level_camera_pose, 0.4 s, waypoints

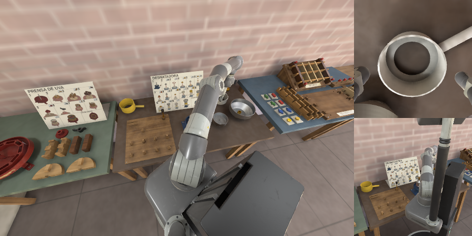R 403 709 797, 1 100 2, 40 -2 92, 132, tips 0 -78 176, 30 123 159, 0 76 178, -30 123 159. Base. Camera 792, 0 80 59, 100 0 0
R601677449501600502540498592132t500500500i500500500m500500500r500500500 B500500500

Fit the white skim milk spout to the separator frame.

R601687449501600502540498592131i500503498r500501499
